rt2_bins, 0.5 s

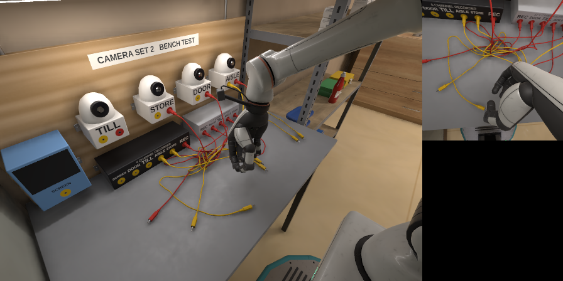R 463 47 892, -50 45 -74, 66 -36 -66, 9, tips 24 45 155, 25 89 156, 9 62 106, -14 57 94, -30 55 85. Base. Camera 240 401 1344, 55 -55 -63, -71 -71 0

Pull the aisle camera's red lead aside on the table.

0 112 68 124 164 71 148 239 128 128 128 128 128 128 128 128 128 128 128 128 128 128 128 128 128 128
